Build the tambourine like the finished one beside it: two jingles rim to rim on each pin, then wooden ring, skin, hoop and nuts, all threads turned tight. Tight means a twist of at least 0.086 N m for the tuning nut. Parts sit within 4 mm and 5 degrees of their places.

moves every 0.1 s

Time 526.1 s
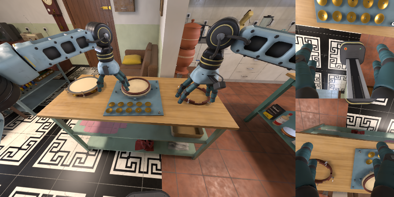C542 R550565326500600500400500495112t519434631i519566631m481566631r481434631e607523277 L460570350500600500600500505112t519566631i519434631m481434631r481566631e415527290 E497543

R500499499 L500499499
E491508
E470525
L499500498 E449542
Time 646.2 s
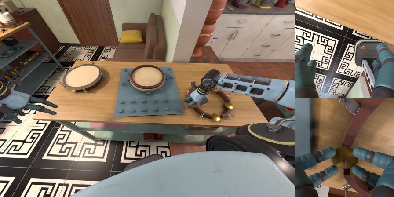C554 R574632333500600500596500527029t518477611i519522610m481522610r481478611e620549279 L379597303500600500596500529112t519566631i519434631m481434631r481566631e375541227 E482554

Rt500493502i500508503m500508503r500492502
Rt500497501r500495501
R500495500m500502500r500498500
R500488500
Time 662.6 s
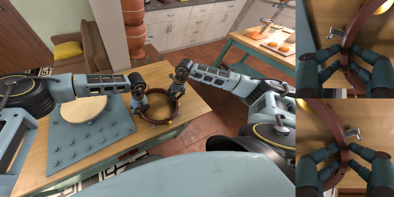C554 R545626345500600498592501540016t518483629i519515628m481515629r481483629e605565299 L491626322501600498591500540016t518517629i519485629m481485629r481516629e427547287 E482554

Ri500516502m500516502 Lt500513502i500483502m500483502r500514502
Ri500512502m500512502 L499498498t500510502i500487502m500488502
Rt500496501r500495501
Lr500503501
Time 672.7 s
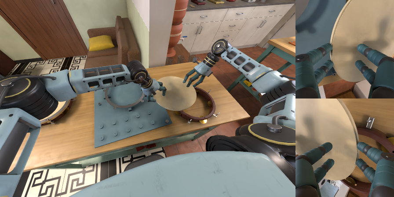C554 R567608357456588482581547534044t518470631i519530631m481530631r481470631e611561293 L516608336543588518581453534044t518530631i519470631m481469631r481530631e426548287 E482554

R497499498
hold
L501499500m500509499
B500499499
Rm500491499 Li500507499 B500498497
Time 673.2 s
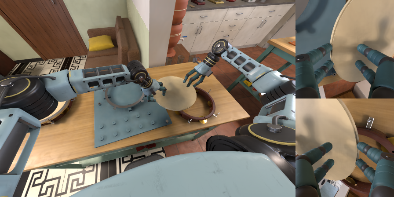C554 R567608357456588482581548534044t518470631i519530631m481530631r481470631e611561293 L516608336543588518581453534044t518530631i519470631m481470631r481530631e426548287 E482554

B499497494
Lm500510498 B499496491
B499495489
B498495487
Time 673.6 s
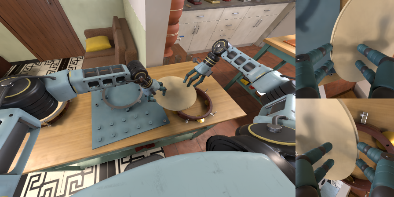C554 R567608357456588482581548534044t518470631i519530631m481530631r481470631e611561293 L516608336543588518581453534044t518530631i519470631m481470631r481530631e426548287 E482554

Rm500491499 Li500506498 B498494486
B498493484
B498493484
B498493483
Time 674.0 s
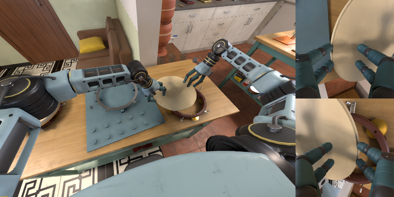C554 R567608357456588482581548534044t518470631i519530631m481530631r481470631e612561292 L516608336543588518581453534043t518530631i519471631m481470631r481530631e427548287 E482554

Rm500491499 B498493483
Li500505500 B498493484
B498493485
Lm500508499 B499493486
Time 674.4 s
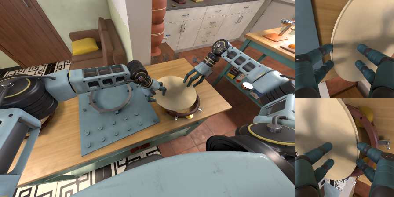C554 R567608357456588482581548534044t518470631i519530631m481531631r481470631e612561292 L516608336543588518581453534044t518530631i519471631m481470631r481530631e427548287 E482554

B499494487
B499495489
Rm500490499 B499496491
Li500505500 B499497494
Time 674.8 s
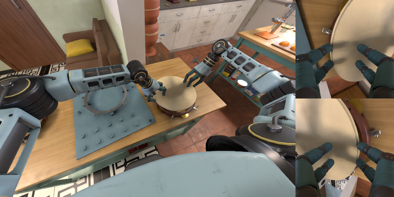C554 R567608357456588482581548534044t518470631i519530631m481530631r481470631e611561293 L515608336543588518581453534044t518530631i519470631m481470631r481530631e426548287 E482554

B499499496
hold
B500498496
Lm500509499 B499496492
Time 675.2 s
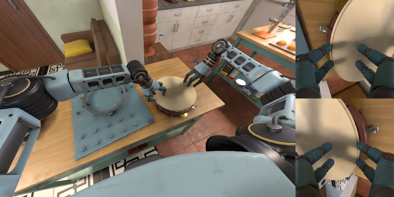C554 R567608357456588482581547534044t518470631i519530631m481530631r481470631e611561293 L516608336544588518581453534044t518530631i519470631m481470631r481530631e427548287 E482554

B499496491
hold
hold
Li500506499
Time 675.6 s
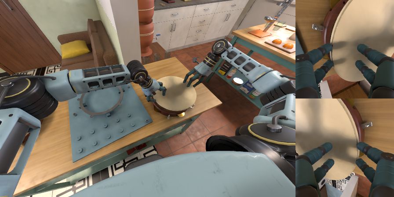C554 R566608357456588482581548534044t518470631i519530631m481530631r481470631e610561293 L515608336543588518582453534044t518530631i519470631m481469631r481530631e425548287 E482554

Ri500494500
Rm500490498
hold
Lm500510498
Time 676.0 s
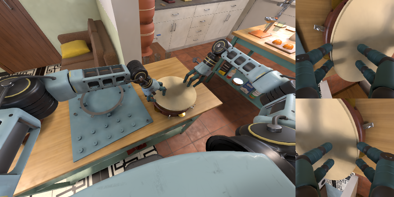C554 R567608357456588482581548534043t518470631i519530632m481530631r481470631e611561293 L516608336543588518581453534044t518530631i519470631m481469631r481530631e426548287 E482554

hold
hold
R495504497 L500504499
R495510497i500495499 L500510499
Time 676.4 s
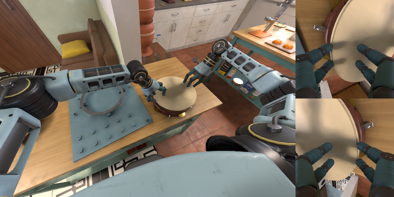C554 R567608357456588482581548534043t518470631i519530632m481530631r481470631e611561293 L515608336543588518581453534044t518530631i519470631m481470631r481530631e426548287 E482554

R494518497501500501500m500491498 L500518499502500499500i500506499
R494523497 L499522499
R495521497 L500521499
R495517497 L500516499
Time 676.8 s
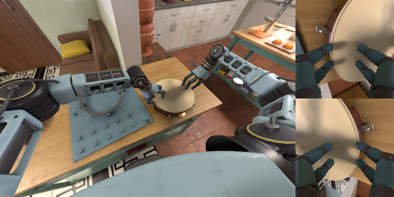C554 R566614357456588483581547534044t518470631i519530631m481530631r481470631e611562293 L515614336544588519581453533044t518530631i519470631m481470631r481530631e426551287 E482554

Ri500494498 L501509499
hold
R497501497
Rm500491499
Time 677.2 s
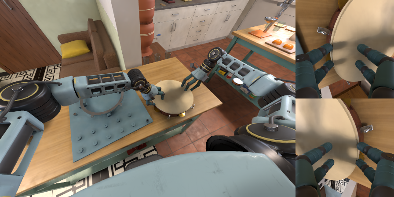C554 R566617357456588483581547534043t518470631i519530631m481530631r481470631e611563293 L515617336544588519581452533044t518530631i519470631m481470631r481530631e426552287 E482554

hold
Ri500495500 Li500505499m500509499
R497501498 L502500500
R497502498499500501500 L502502500500500500500
